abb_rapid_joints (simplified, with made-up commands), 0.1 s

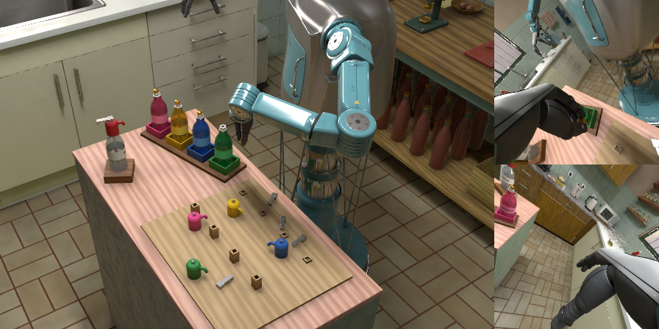R joints 26 122 -38 132 81 -30 39, 357 -426 1125, 0 0 -100, 100 0 0, 96, tips 15 -12 123, 21 106 124, 4 106 125. L joints 40 74 -35 118 109 -76 -55, 344 281 1069, 0 1 -100, 0 100 1, 8, tips 14 -35 125, 24 -58 126, 7 -59 125. Torso joints 396. Base. Camera 609 1622 2098, -16 -76 -63, -98 20 0
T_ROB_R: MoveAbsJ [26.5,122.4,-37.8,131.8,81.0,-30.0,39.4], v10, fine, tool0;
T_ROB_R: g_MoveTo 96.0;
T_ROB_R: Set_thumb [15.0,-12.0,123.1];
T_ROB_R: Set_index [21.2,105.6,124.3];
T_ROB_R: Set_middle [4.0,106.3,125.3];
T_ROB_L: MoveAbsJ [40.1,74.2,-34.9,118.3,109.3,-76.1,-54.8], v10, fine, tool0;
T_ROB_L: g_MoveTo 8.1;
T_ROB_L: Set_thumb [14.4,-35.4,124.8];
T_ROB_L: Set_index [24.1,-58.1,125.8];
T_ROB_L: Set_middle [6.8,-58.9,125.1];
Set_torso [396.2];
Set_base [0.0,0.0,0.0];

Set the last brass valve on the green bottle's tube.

T_ROB_R: MoveAbsJ [26.5,122.4,-37.9,131.7,81.1,-30.0,39.3], v10, fine, tool0;
T_ROB_L: MoveAbsJ [48.4,63.4,-37.0,118.4,103.8,-81.3,-43.5], v500, fine, tool0;
T_ROB_L: g_MoveTo 0.0;
T_ROB_L: Set_thumb [14.7,-41.4,122.7];
T_ROB_L: Set_index [23.4,-55.5,125.0];
T_ROB_L: Set_middle [6.6,-56.8,124.3];
Set_base [-0.1,0.1,0.0];
